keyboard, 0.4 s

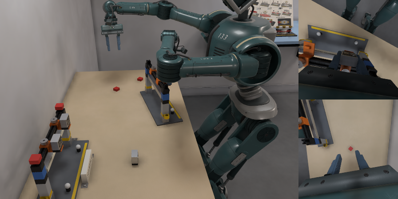R -194 476 1352, 7 97 -25, -96 0 -26, 43. L 82 558 1127, 0 100 0, 27 0 -96, 41. Base. Camera 734, -1 51 86, 100 1 0

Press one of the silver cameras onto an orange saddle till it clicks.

L> x10
